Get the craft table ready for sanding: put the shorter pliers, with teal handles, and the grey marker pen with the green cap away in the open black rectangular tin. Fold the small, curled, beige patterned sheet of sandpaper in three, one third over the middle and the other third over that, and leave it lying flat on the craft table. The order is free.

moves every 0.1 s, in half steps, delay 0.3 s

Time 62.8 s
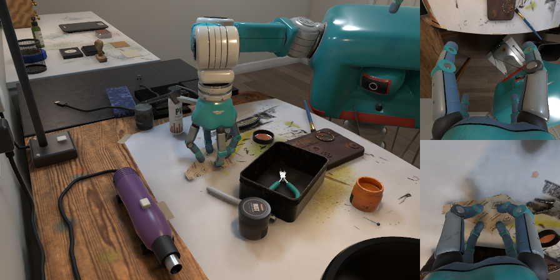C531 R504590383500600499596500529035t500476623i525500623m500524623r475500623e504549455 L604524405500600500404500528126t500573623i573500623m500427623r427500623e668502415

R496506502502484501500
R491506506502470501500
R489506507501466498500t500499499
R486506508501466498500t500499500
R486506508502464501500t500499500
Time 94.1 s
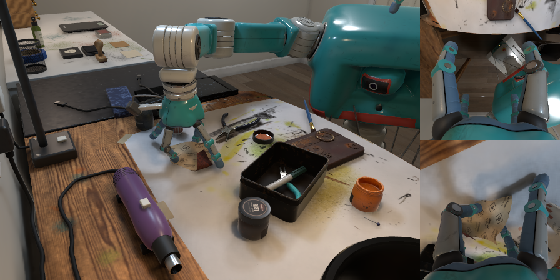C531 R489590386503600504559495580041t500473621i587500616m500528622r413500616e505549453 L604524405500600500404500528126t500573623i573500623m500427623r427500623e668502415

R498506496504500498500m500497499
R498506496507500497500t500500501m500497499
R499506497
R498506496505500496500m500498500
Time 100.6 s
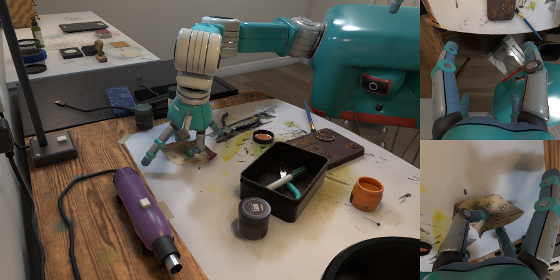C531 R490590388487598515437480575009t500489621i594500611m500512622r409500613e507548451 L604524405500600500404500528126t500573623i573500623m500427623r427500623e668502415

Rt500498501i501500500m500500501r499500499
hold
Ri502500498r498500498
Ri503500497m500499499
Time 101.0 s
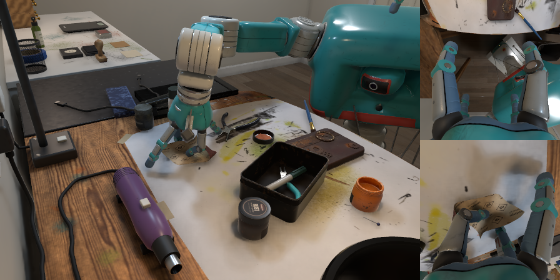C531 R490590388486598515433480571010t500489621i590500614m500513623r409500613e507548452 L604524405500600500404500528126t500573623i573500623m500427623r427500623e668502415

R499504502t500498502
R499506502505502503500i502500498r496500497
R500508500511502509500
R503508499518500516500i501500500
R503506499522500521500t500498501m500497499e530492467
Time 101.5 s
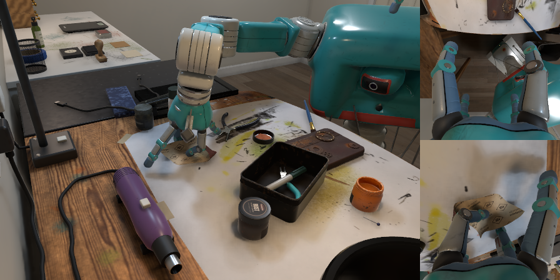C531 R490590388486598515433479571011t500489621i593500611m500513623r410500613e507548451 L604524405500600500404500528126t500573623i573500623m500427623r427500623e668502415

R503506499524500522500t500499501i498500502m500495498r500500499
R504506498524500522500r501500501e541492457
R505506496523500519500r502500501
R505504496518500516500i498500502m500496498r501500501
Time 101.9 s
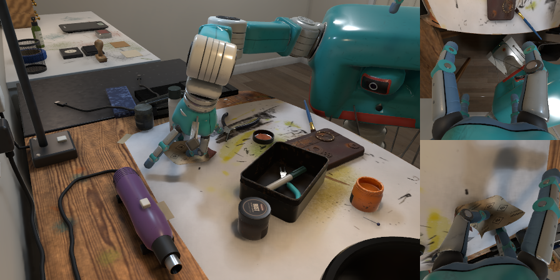C531 R490590388474593528437462568009t500491620i594500610m500513623r406500611e514546444 L604524405500600500404500528126t500573623i573500623m500427623r427500623e668502415

R505504496513500513500t500497502i498500502e530504474
R504504498509500508500r503500502
R504504498r501500501
R502506497
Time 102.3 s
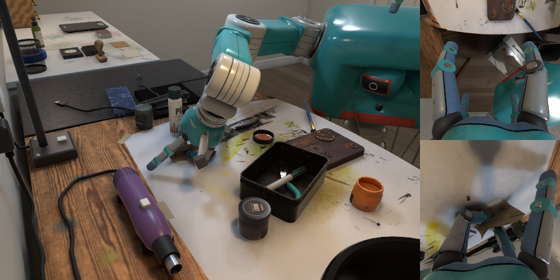C531 R491590387462583541443444561004t500493619i592500613m500511622r408500613e522546436 L604524405500600500404500528126t500573623i573500623m500427623r427500623e668502415

Rr501500500
Rr500500499
Rr501500500
Rr502500502
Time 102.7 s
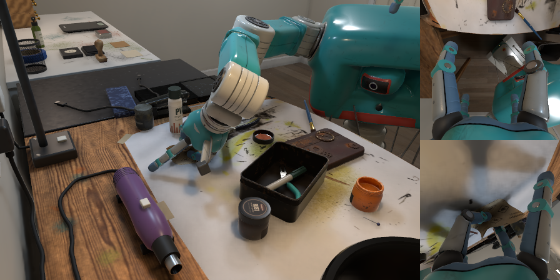C531 R491590386460581544445441559003t500494619i590500614m500511622r409500613e524546435 L604524405500600500404500528126t500573623i573500623m500427623r427500623e668502415

Rt500497502i501500499m500495498r502500502
R502506501t500501500i499500500m500489495r504500503
R503506499t500505497i498500501m500484490r502500501
Rt500505497i494500504m500485491r504500502
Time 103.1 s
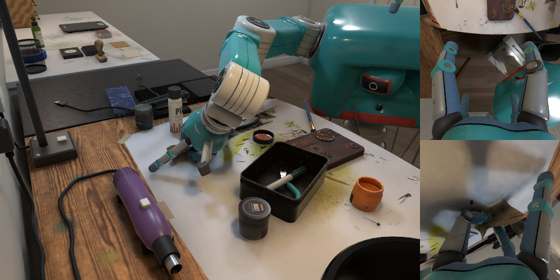C531 R492590386460581544445441559002t500494619i590500614m500511622r411500614e524546435 L604524405500600500404500528126t500573623i573500623m500427623r427500623e668502415

Rr505500503
R500504500i494500504r506500503
Ri494500503r506500503
Ri495500503r505500503
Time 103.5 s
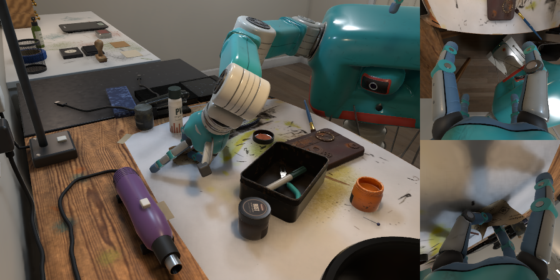C531 R492591386460581544445441559000t500496618i587500616m500508621r415500617e524547435 L604524405500600500404500528126t500573623i573500623m500427623r427500623e668502415

Ri495500503r505500502
Rt500503499i495500502m500487493
R497502505491498492500t500501500i497500501m500490495
R493500507482498484500t500499501m500492497
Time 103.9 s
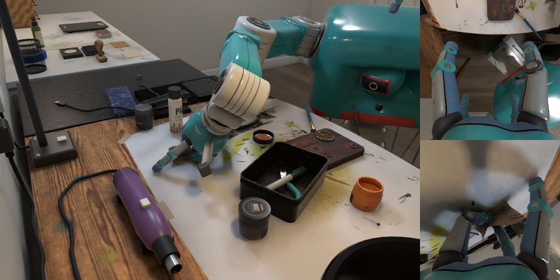C531 R492591386460581544445441559000t500496618i580500620m500508621r422500621e524547435 L604524405500600500404500528126t500573623i573500623m500427623r427500623e669502415

R491500511478500482500i499500501m500494497
R492500509478500482500t500499501i499500500m500495497r499500500
R492502509480500480500t500497502i504500498m500498499r494500498
R492502509478500479500t500492503i512500493m500504501r485500492
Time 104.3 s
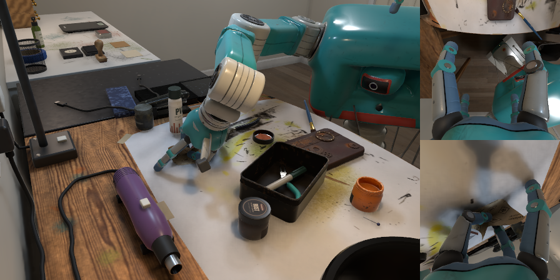C531 R491591386464585538442448562000t500495619i577500621m500508621r425500622e520545438 L604524405500600500404500528126t500573623i573500623m500427623r427500623e668502415

R491502511478502479500t500489503i519500488m500508502r485500491
R491504511478502482500t500489504i514500491m500509503r486500490
R492506509482500484500t500486504i509500493m500509501
R493506507484500485500t500485505r495500495
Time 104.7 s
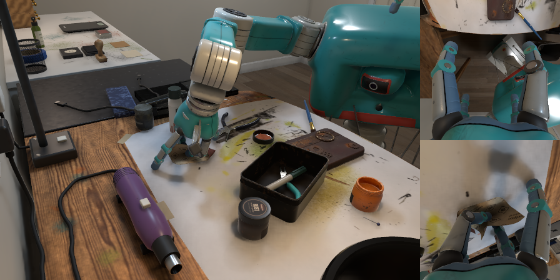C531 R490590388477594525435466569001t500494620i580500619m500508621r418500619e512543446 L604524405500600500404500528126t500573623i573500623m500427623r427500623e669502415

R493504507485500486500t500483505i502500498m500505500
R496498507487500487500t500481505i503500497m500504500
R497496505489500488500t500482504i503500497m500503500
R497494505489498491500t500485503m500503500r499500500
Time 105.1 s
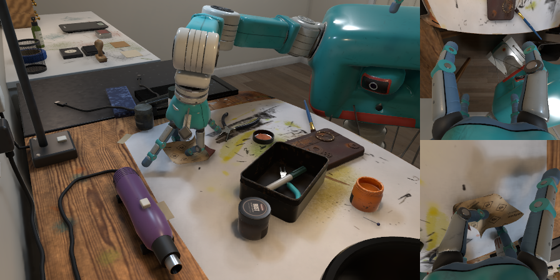C531 R489590389489599512433484572016t500488620i594500610m500518623r405500610e506543454 L604524405500600500404500528126t500573623i573500623m500427623r427500623e668502415

R496494502491486492500t500490502i502500498r500500501
R494494498494472494500t500496501r500500501
R493496496498466496500t500506499
R496498495500468500500t500508498m500499500
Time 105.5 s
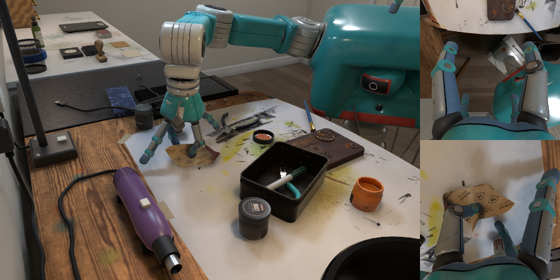C531 R488589390498600503432496573038t500470624i594500610m500522623r404500608e502543459 L604524405500600500404500528126t500573623i573500623m500427623r427500623e668502415

R499502497501480503500t500509498
R503504499502492504500t500507499m500498500
R504504500505498508500t500505500m500498500
R506504499507500511500t500505500m500497500
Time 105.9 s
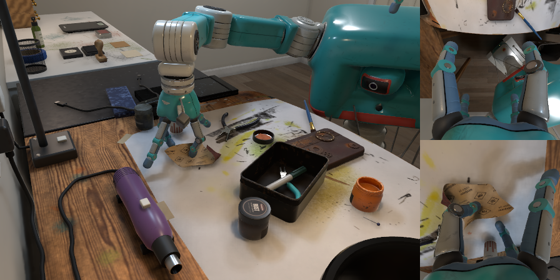C531 R487589388500600501416499554036t500473624i594500611m500522623r405500610e503544459 L603524405500600500404500528126t500573623i573500623m500427623r427500623e668502415

R504506498509502513500t500501500
R503510499510502514500t500502499i501500499m500495498r501500500
R503510499512500519500t500501501i503500498m500498500r498500498
R504508498516500524500t500501501i502500499m500496499r499500499
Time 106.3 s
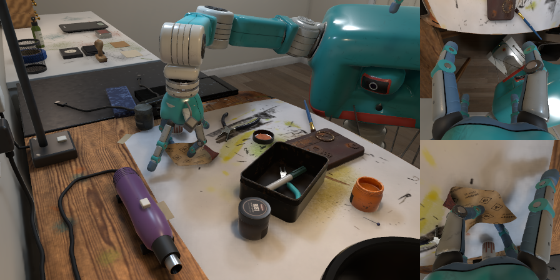C531 R488590388495600503415494553028t500479623i594500611m500520623r405500610e503544458 L604524405500600500404500528126t500573623i573500623m500427623r427500623e668502415

R506508499520502529500t500499501i499500500r499500499
R506506499522502533500t500498502i497500502m500497499r501500501
R506504499522502533500t500497502m500497499r501500501
R507504497520502529500i499500500
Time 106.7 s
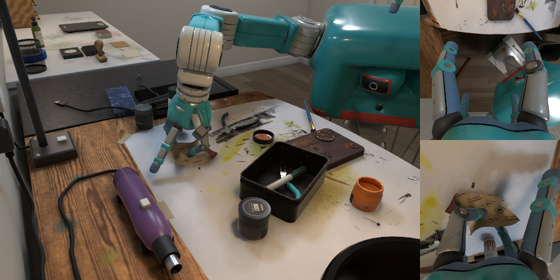C531 R489590387482598511417479551018t500485620i595500610m500517622r407500611e506543454 L604524405500600500404500528126t500573623i573500623m500427623r427500623e668502415

R506504499517500525500t500497504i507500494m500498502r495500496
R506504499514500523500m500499502
R504506498511500516500t500497504m500498501
R503506499505500510500t500498504m500495500
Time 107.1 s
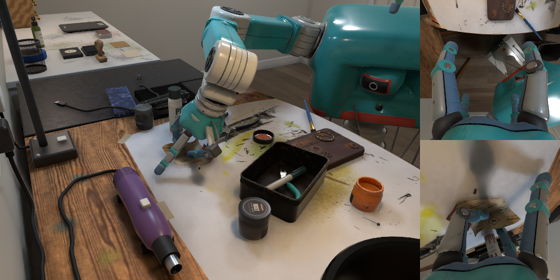C531 R490590387459588526426452547011t500489619i588500615m500514621r408500613e513543445 L604524405500600500404500528126t500573623i573500623m500427623r427500623e668502415

R503506499503500507500t500498504m500495500
Rt500498504m500495500
R500506500t500499503m500494499
Rt500500503m500493499
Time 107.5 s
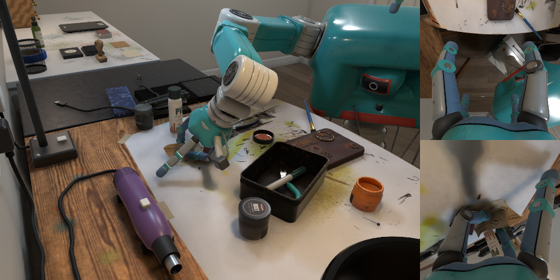C531 R491590386451582531431442543005t500493620i594500611m500512623r405500610e516544442 L604524405500600500404500528126t500573623i573500623m500427623r427500623e668502415

R498504503t500500503m500493500
Rt500501502m500498498
Rt500502502
Rt500503501m500497497
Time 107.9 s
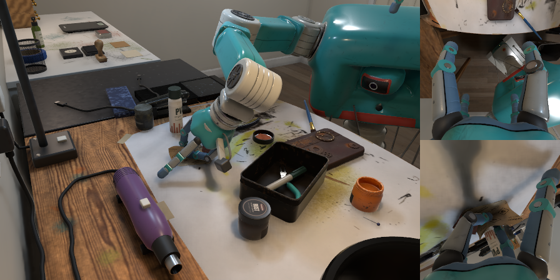C531 R492590386450581531432441543000t500497621i594500610m500509625r405500610e516544442 L604524405500600500404500528126t500573623i573500623m500427623r427500623e668502415

Rt500498500m500489496
Rt500500498i500500499m500483493r501500500
R500502500t500504496i498500502m500477489r503500502
R503504499t500510493i496500504m500473483r505500504
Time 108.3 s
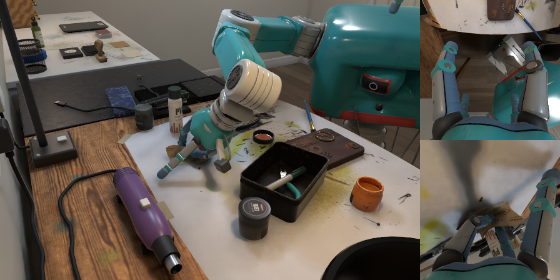C531 R491591386450581531432441542000t500502622i594500610m500513626r405500610e516544442 L604524405500600500404500528126t500573623i573500623m500427623r427500623e668502415

Ri495500504r505500504
Ri495500504m500473483r503500502
Ri495500503r502500502
hold
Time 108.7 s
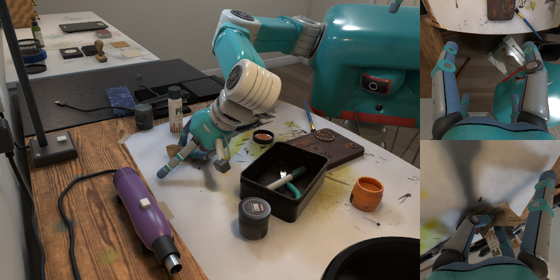C531 R491591386449580531432440543000t500500621i591500613m500510626r411500615e516544442 L604524405500600500404500528126t500573623i573500623m500427623r427500623e669502415

Ri498500502r501500500
Ri495500503
Ri494500503r503500501
Ri496500502r505500503
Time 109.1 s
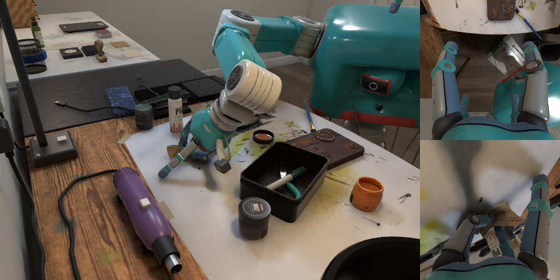C531 R491591386449580531432440543000t500500621i585500617m500510626r415500617e516544442 L604524405500600500404500528126t500573623i573500623m500427623r427500623e668502415

Ri497500502r506500503
Ri496500502r506500503
Ri497500501
R502502501498500496500i499500500m500474483
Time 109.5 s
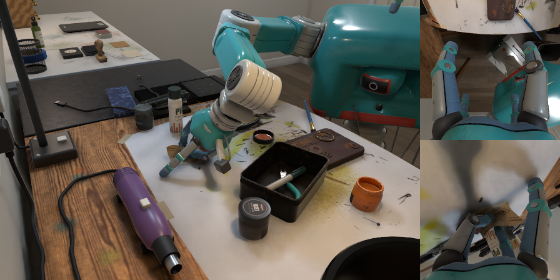C531 R491591386449580531432440543000t500500621i580500620m500510626r419500619e516544442 L604524405500600500404500528126t500573623i573500623m500427623r427500623e668502415

R498500503493500489500t500505496i504500498m500479487r496500498
R492498505488500481500t500498500i512500493m500489494r487500493
R490498508484502476500t500489502m500500497r484500490
R490498508484502476500t500491503i511500492m500499498r486500490
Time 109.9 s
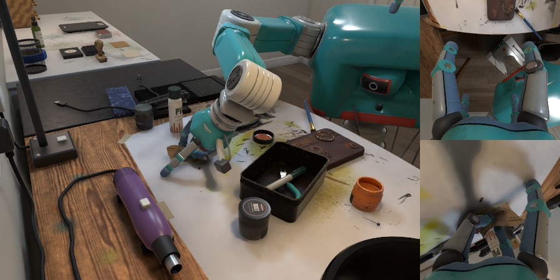C531 R492591386450581531431441543000t500500621i577500621m500510626r423500621e516544442 L604524405500600500404500528126t500573623i573500623m500427623r427500623e668502415

R490498508484500476500t500485504i510500492m500505498r492500493
R491500506484500476500t500486504m500504499r494500495
R490504508484500476500t500481504i505500496m500507500r497500497
R491506506484500476500t500482504m500504500r497500497
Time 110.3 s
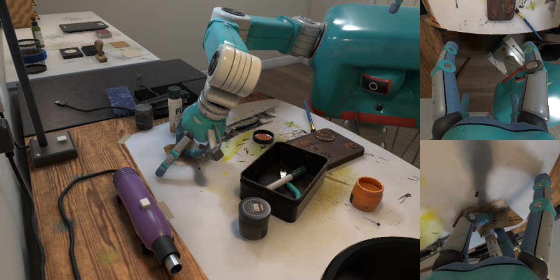C531 R490591386463590523424457548000t500497620i588500615m500509624r409500613e511543447 L604524405500600500404500528126t500573623i573500623m500427623r427500623e669502415

R493506507486500477500t500478505m500506501
R494506506490500482500t500477505m500505500
R494504506493500489500t500477505m500505500
R495500504496500491500t500477505m500506500
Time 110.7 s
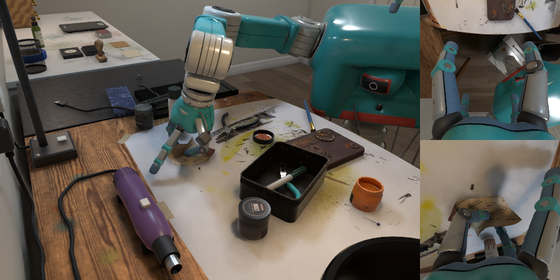C531 R489590388482598511417479552014t500488619i596500608m500515623r405500609e506543454 L604524405500600500404500528126t500573623i573500623m500427623r427500623e668502415

R495498504495500490500t500479504
R495498504492500486500t500481503m500505500
R494496506491500487500t500487502
R497492505492500490500t500495500m500498499
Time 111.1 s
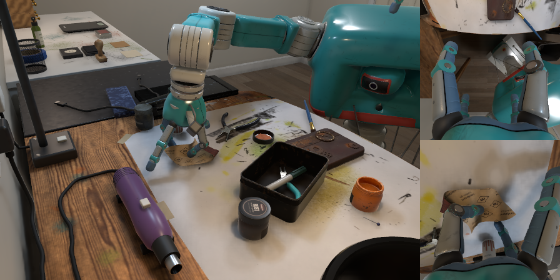C531 R487589388491599506416489553036t500472622i596500608m500521623r404500609e504544457 L604524405500600500404500528126t500573623i573500623m500427623r427500623e668502415

R497486505t500509498i497500503m500493498r503500502
R497482505499502497500t500509499i500500501m500505500r499500500
R497480505t500502499m500499500r499500500
R497480505t500501500i499500500m500496500r500500501
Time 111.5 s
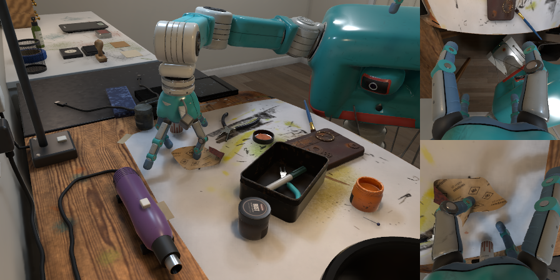C531 R487589389499600501415499553053t500458624i596500608m500524623r404500609e502544459 L603524404500600500404500528126t500573623i573500623m500427623r427500623e668502415

R495480504i501500499m500497500r501500501
R496482502500498500500t500502500i502500498m500505500
R503486499500492500500t500502500m500512501r499500499
R507490497500488500500i503500497m500512501
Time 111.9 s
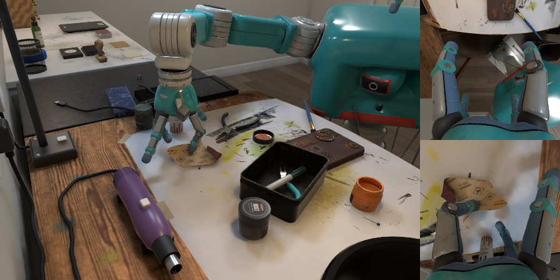C531 R486585390500600500415500553043t500465623i594500611m500521622r404500609e503542459 L603524405500600500404500528126t500573623i573500623m500427623r427500623e668502415

R513494494500480500500t500498500m500511500
R517498492500472500500m500506500
R519498488500470500500t500494500m500507500
R518498490500474500500t500496500
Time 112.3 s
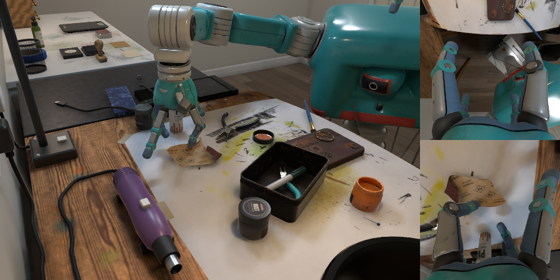C531 R486583389500600500413500549049t500467623i594500611m500529623r404500609e503542459 L604524405500600500404500528126t500573623i573500623m500427623r427500623e668502415

R514498492500482500500t500495500m500506500
R510498495500488500500
hold
R502496501500498500500m500501500
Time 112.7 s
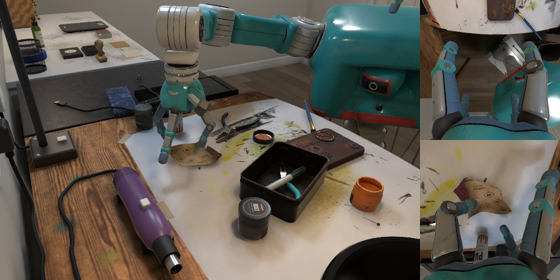C531 R490583387500600500405500530062t500462623i594500611m500537623r404500608e504542457 L604524405500600500404500528126t500573623i573500623m500427623r427500623e668502415

hold
hold
R508506495500498504500t500496500m500504500
R515514488500496507500t500495500m500505500
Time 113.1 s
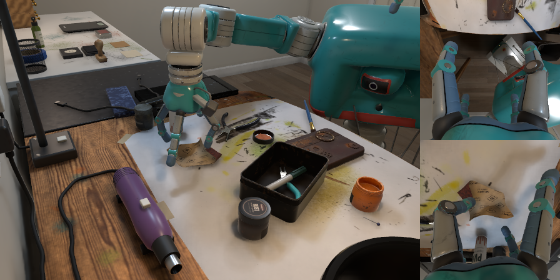C531 R491583386500600501403500525068t500459623i594500611m500541623r404500608e505542456 L603524405500600500404500528126t500573623i573500623m500427623r427500623e669502415

R512518489501496506500
R506516494502498504500
R504516498
R503514499
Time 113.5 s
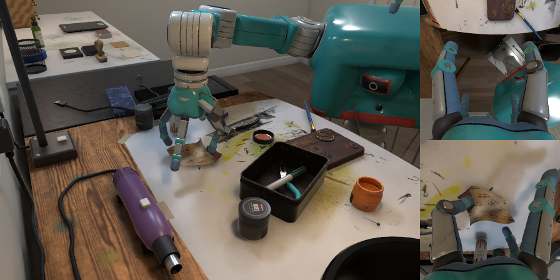C531 R493586384496600501403496523076t500455623i594500611m500545623r404500608e505543455 L604524404500600500404500528126t500573623i573500623m500427623r427500623e669502415

R502512501
R499510502
R499510502t500499501
R499512502t500501501i502500498m500499500
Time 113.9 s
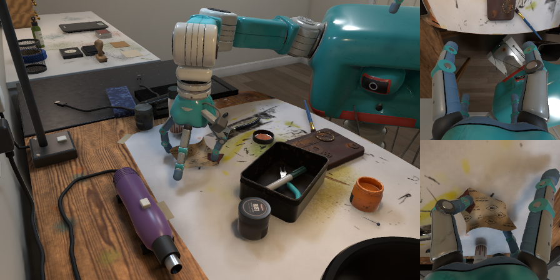C531 R493589384496600501403496522077t500455623i594500611m500546623r404500608e505544455 L604524405500600500404500528126t500573623i573500623m500427623r427500623e669502415

R502510501501500503500t500505500i501500499m500493499r502500502
R503510502501500506500t500503500i503500498m500497500r500500499
R504508500502500508500t500503500m500496500r501500500
R503506499504500509500t500505500i500500499m500494500r502500502e504492498
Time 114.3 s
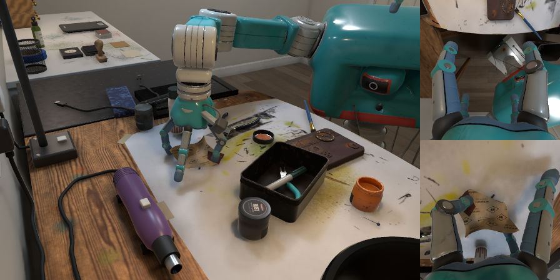C531 R494590384497600501403497522076t500455623i593500611m500545623r404500608e505545455 L604524405500600500404500528126t500573623i573500623m500427623r427500623e668502415

R504506500505500510500t500500501i501500499m500499500r498500498
R504506500504502512500t500504501i499500501m500494500r498500498
R504506500503502514500t500502501i502500498m500498500r497500497
R503506499505500515500i501500500m500496500
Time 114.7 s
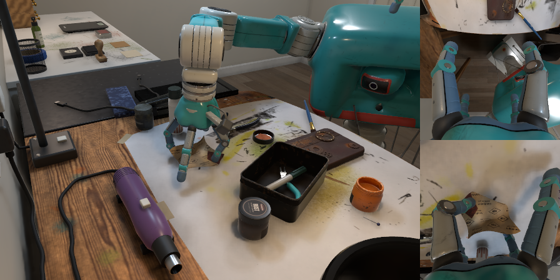C531 R495589383492600501403492522065t500460622i594500610m500539623r407500611e505543455 L604524405500600500404500528126t500573623i573500623m500427623r427500623e669501415

R503504499505500518500t500504500i497500503m500493499r499500499
R503504499505500518500t500503501i501500499m500496500r497500497
R504506500505500518500t500503501
R504504500504502519500t500500501i501500499m500498500
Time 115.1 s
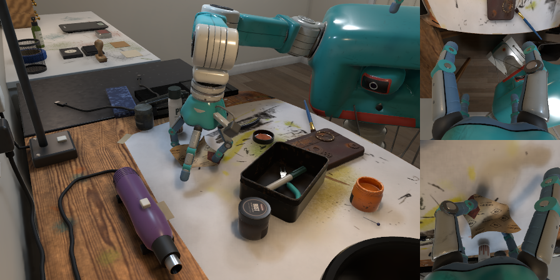C531 R496589383484599503404484522057t500464622i595500609m500535623r407500612e506542454 L604524405500600500404500528126t500573623i573500623m500427623r427500623e669502415

R504504500504502519500t500502500i499500500m500493499r499500499
R504504500505500518500i498500501r501500500
R504506500506500516500t500501501i498500502m500494499r502500501
R504504500505500515500t500501501i499500501m500495499r501500501
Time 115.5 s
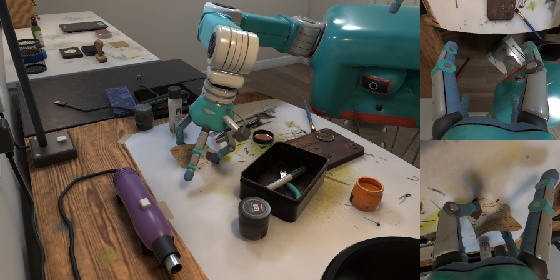C531 R498588383473596506407472522047t500470621i593500611m500531622r408500612e508541452 L604524405500600500404500528126t500573623i573500623m500427623r427500623e669502415

R502504501
R501506503t500500501m500496499r499500499
R501506503501502498500i499500500
R499508502498502492500t500499502m500497500
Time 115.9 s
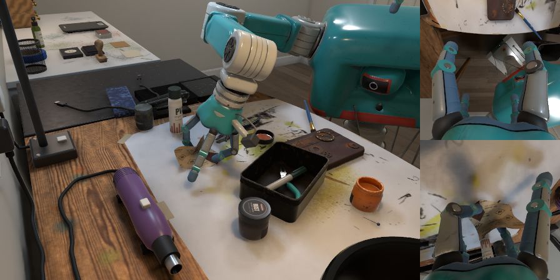C531 R499588382465593508409464521037t500474620i589500614m500525621r412500616e509541450 L604524405500600500404500528126t500573623i573500623m500427623r427500623e669501415

R499508502497500486500t500499502i499500500m500497500r502500501
R498508503496500483500i496500503m500497500r503500502
R496510502497500479500t500499501i495500503m500496499r504500502
R493510503494500475500m500496499r503500502
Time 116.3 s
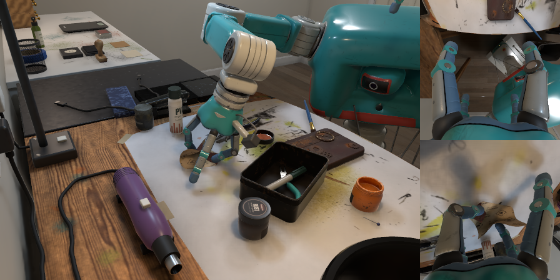C531 R500589382470595507407469522031t500478620i588500615m500523622r412500615e509541451 L604524405500600500404500528126t500573623i573500623m500427623r427500623e669501415

R493510503494500472500m500496499r503500502
R495510504493500470500t500498502
R495512504493500470500
R495512504494500472500
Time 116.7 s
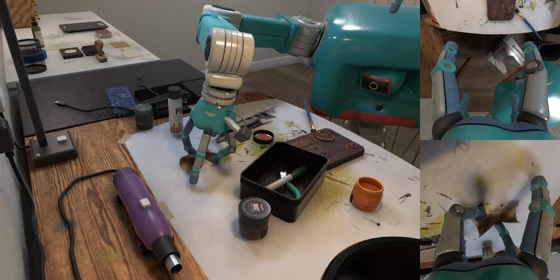C531 R499590382487599503403487522028t500479620i583500618m500521622r416500618e506543453 L604524405500600500404500528126t500573623i573500623m500427623r427500623e669501415

R495512504495500478500m500497500
R499512502498500485500t500499501
R502512501501500491500
Rt500501500
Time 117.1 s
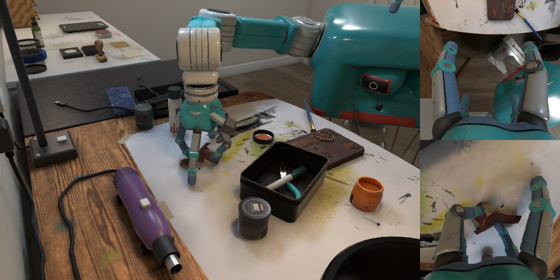C531 R499590382505600498403506523027t500478621i583500618m500519620r417500618e505545455 L604524405500600500404500528126t500573623i573500623m500427623r427500623e669501415

Rm500500502
Rt500502499
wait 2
R503508502t500501500i501500499m500502502r499500499
R503504502t500498501i506500496m500507504r494500496
R504500500t500495501i512500492m500512504r489500493
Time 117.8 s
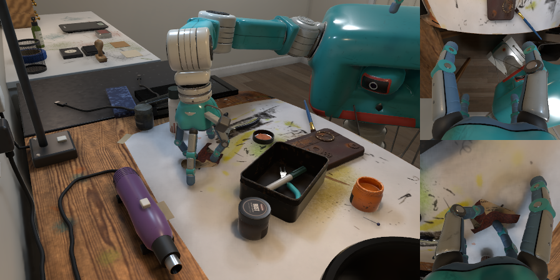C531 R499591382510599497403510523023t500478622i583500618m500515619r417500618e505546455 L604524405500600500404500528126t500573623i573500623m500427623r427500623e669502415

R504496500t500494501i511500492m500513504r489500492
R504494500t500494501i507500494m500515504r491500493
R503492502t500495501i504500497m500515504r495500496
R504488500m500514504
R504484500m500513503
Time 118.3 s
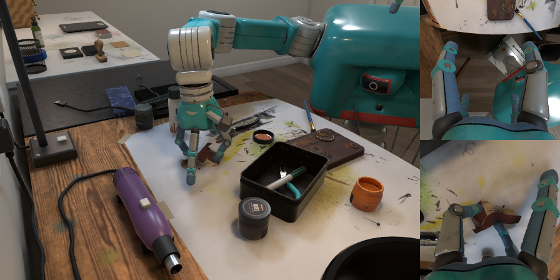C531 R499590382510599498403511523035t500473623i594500610m500522621r406500610e505545455 L604524405500600500404500528126t500573623i573500623m500427623r427500623e669502415

R502480501m500510502
R501476503
R501474506499504502500m500499500
R502476508501512506500m500494499
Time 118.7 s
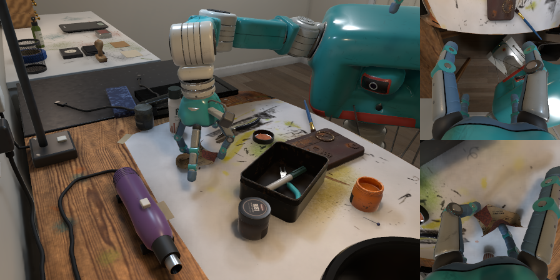C531 R500588382510599498403511523051t500470623i597500608m500534624r404500608e505545455 L604524405500600500404500528126t500573623i573500623m500427623r427500623e669501415

R502484515505524510500m500493499
R506490520508536517500m500495499
R505494522509540520500
R505494522507536519500
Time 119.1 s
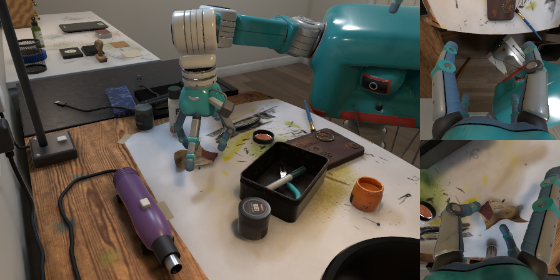C531 R500583384506600499405506532050t500470623i596500608m500533624r404500608e505542456 L604524405500600500404500528126t500573623i573500623m500427623r427500623e669501415

R503496514502522511500
R501496506501508503500
hold
R502498501500500500500
